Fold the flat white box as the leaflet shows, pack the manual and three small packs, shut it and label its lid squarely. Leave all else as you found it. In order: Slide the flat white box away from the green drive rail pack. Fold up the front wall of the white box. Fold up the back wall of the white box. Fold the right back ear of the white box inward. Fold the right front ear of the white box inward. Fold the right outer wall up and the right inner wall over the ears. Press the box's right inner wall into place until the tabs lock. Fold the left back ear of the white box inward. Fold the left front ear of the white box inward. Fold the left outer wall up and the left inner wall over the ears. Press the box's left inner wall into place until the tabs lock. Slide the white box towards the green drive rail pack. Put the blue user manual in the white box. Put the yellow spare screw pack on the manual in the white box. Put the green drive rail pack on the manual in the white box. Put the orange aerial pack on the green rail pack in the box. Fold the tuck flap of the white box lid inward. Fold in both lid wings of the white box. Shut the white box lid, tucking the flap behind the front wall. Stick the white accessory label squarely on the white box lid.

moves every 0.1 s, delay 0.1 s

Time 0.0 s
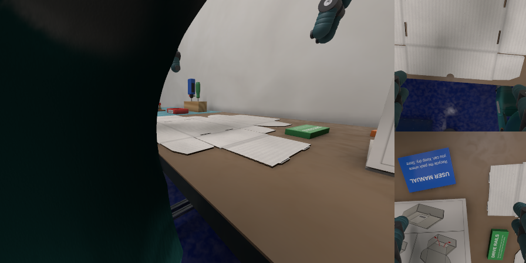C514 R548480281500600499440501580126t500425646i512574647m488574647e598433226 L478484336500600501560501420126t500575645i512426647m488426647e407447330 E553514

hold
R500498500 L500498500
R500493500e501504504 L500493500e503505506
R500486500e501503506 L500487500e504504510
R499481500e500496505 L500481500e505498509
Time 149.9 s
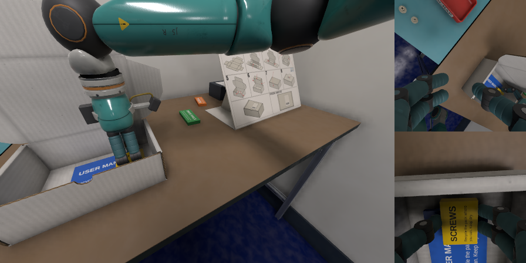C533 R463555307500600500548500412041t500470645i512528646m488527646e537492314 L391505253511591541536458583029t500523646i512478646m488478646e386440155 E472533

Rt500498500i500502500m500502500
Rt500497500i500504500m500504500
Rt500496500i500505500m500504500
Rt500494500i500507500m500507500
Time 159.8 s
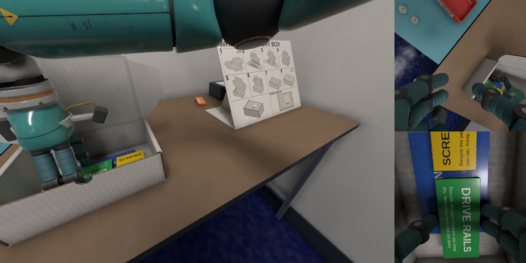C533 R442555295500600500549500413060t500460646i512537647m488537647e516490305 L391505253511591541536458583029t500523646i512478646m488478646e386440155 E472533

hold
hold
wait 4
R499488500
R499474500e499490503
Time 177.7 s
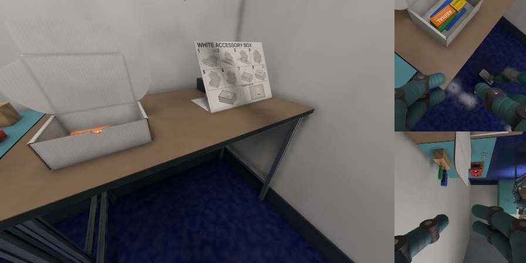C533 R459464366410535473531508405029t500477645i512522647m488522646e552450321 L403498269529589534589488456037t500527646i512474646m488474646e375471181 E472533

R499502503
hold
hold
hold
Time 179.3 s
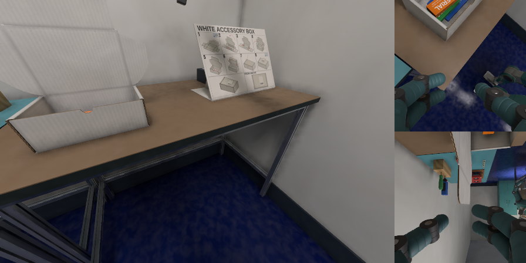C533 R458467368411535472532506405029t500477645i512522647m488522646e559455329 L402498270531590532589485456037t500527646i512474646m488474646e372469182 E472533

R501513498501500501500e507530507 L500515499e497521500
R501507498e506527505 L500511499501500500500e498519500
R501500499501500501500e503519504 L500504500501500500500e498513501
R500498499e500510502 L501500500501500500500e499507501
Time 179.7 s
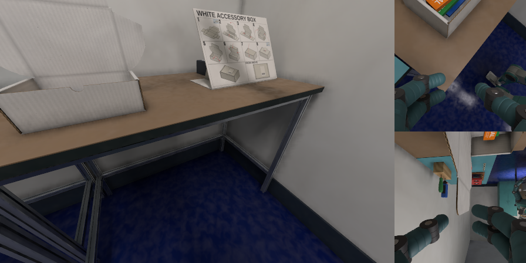C533 R457460369410535473531507405029t500477645i512522647m488522646e562457334 L401493272530590533589487456037t500527646i512474646m488474646e370467184 E472533

Re499503500
hold
hold
R500503500500500500500
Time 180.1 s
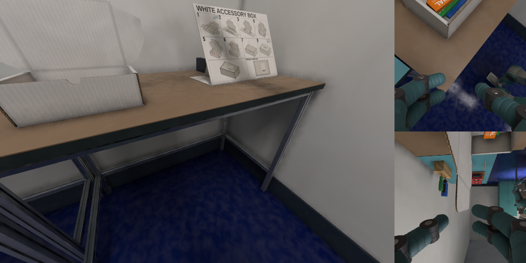C533 R457458369410535473532508405029t500477645i512522647m488522646e562456334 L402491272530589534589487456037t500527646i512474646m488474646e369466184 E472533

E510492
E535474
E566451
E589433
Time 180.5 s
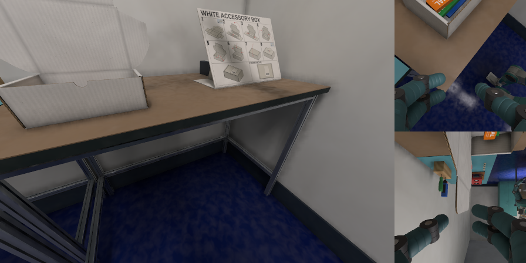C530 R469459371408535480524508403029t500477645i512522647m488522646e570458329 L405492279532589531585487449037t500527646i512474646m488474646e366467194 E477530

E593430
E575444
hold
hold
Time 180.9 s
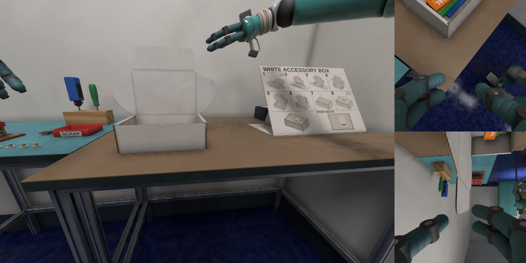C514 R522465373407535514488508401029t500477645i512522647m488522646e601464297 L430498309542589518561487422037t500527646i512474646m488474646e363473244 E498514

hold
hold
hold
hold
hold
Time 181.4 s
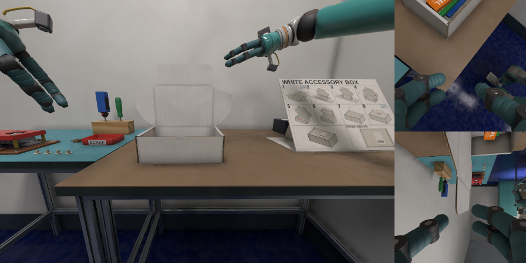C512 R528466372408535518484508402029t500477645i512522647m488522646e604464292 L433499312542589516558487420037t500527646i512474646m488474646e363474249 E500512

R492504503 L498498512503503499500
R484507506 L497495525506506498500
R478510509499500500500 L496493540508509496500
R476511509 L495490552511511495500
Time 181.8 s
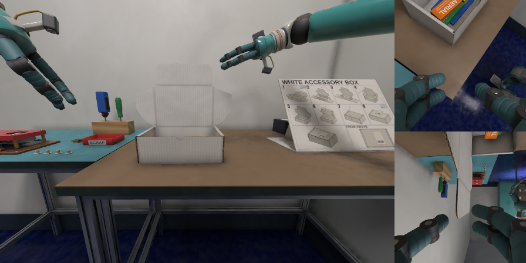C512 R522469374408535518484507402029t500477645i512522647m488522646e600465295 L432497322547586519551491414037t500527646i512474646m488474646e366478255 E500512

R477510507 L494489557513513495500
R480508505 L494489558513513495500
R482507504 L497491558513512495500
R485506503t500503500i500495500m500496500 L502493558513512495500
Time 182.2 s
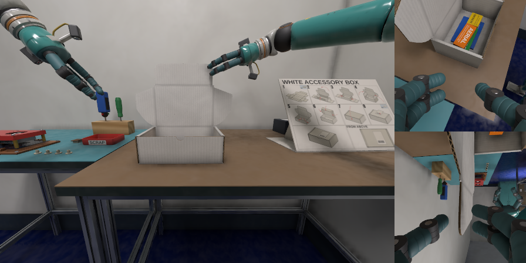C512 R513472376408535518484507402029t500477645i512522647m488522646e595467298 L430493345557579523534503406037t500527646i512474646m488474646e373482268 E500512

R491504502t500504500 L512499556511510496500
Ri500495500m500496500 L521504550509507497500
Rt500504500i500495499m500496500 L521506538506505498500
Rt500504501i500495500m500496501 L515505526504503499500
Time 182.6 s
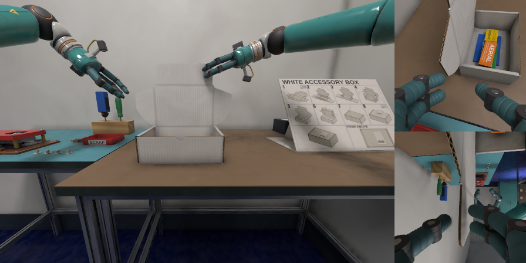C512 R510474377408535518484507402021t500480645i512517647m488519646e593467299 L437493367565572525521514403037t500527646i512474646m488474646e387483284 E500512

Rt500504500i500495500m500496500 L507502514503501499500
Rt500504500i500496500m500495500
Rt500505500i500495500m500494500
Rt500505500i500495500m500495500
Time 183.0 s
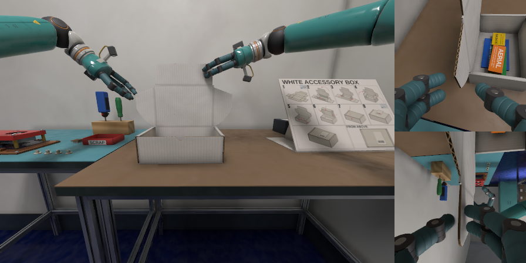C512 R510474377408535518484507402011t500485645i512512647m488514647e593467299 L439493372566571525519517403037t500527646i512474646m488474646e393483290 E500512

Rt500505500i500495500m500495500
Rt500505500i500494500m500494500
Rt500505500i500495500m500495500
Rt500503499i500496499m500498499
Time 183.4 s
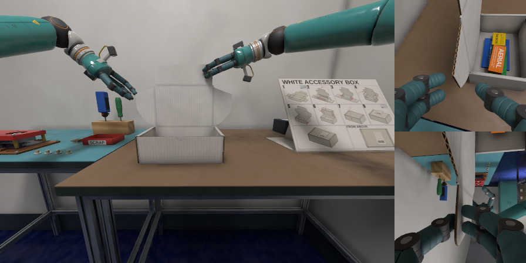C512 R510474377408535518484507402001t500490646i512508648m488508647e593467299 L439493372566571526519517403037t500527646i512474646m488474646e393483289 E500512

R500500499501500500500t500510494i500491495m500493496
R500500498506499499500t500517490i500486492m500488493
R500501496512497499500t500518490i500485492m500487493
R501501493518496499500t500518491
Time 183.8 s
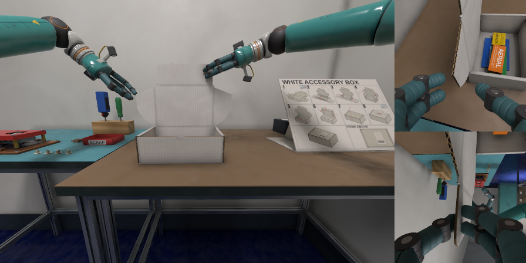C512 R510474376408535519485513402000t500491645i512507647m488506646e594468299 L439494372566571526519517403037t500527646i512474646m488474646e393483289 E500512

R501502491524495498500i500485493m500489495
R501503490528494497500i500484492
R501505490529494496500i500483492
R501507490530495496500
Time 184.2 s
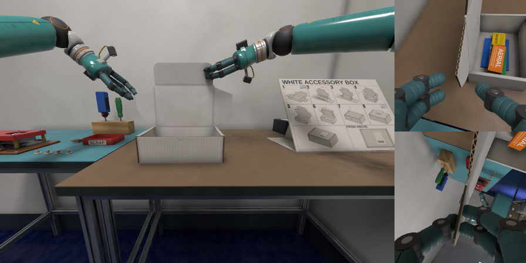C512 R510474372407529524495553415000t500491645i512510647m488504645e601473295 L439493372566571526519517403037t500527646i512474646m488474646e393483289 E500512

R501509490530495496500i500481492m500493497
R501512492530496495500
R501514494529497495500
R501516494529497495500
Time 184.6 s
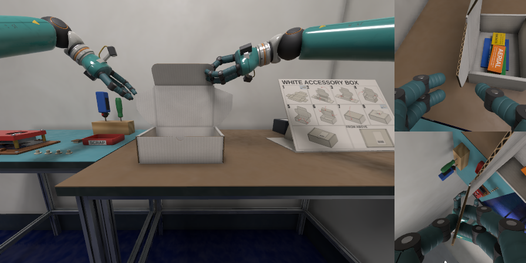C512 R510477367407523530503585447000t500491645i512509647m488503645e606481291 L439493372566571526519517403037t500527646i512474646m488474646e393483290 E500512

R501516495530497494500
R501517496530497493500
R501517498529498493500
R501517499529499493500
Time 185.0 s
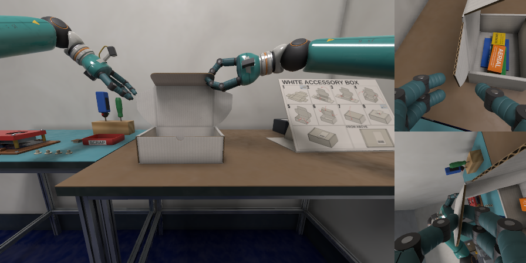C512 R510482365408517534512598484000t500491645i512508647m488504645e608488288 L439494372566571526519517403037t500527646i512474646m488474646e393483289 E500512

R501516500529499493500
R501516502529499494500
R501516504529499494500
R501516506529500493500
